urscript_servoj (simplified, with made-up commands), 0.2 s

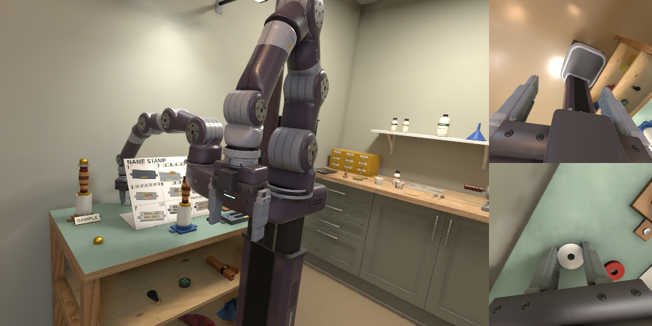R joints 82 81 6 53 -12 35 -116, 111 -724 875, -11 -10 -99, -70 71 1, 36. L joints 11 -12 30 130 0 33 0, 274 231 1147, -1 0 -100, 20 -98 0, 94. Torso joints 862. Base. Camera 627 600 1363, -69 -70 -18, -72 68 10
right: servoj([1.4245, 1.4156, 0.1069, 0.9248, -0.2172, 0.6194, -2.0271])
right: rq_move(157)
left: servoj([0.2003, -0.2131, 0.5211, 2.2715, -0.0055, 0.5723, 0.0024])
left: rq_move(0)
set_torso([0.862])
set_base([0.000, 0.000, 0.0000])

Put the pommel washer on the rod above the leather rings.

right: servoj([1.4239, 1.4060, 0.1152, 0.9363, -0.2287, 0.6032, -2.0152])
right: rq_move(184)
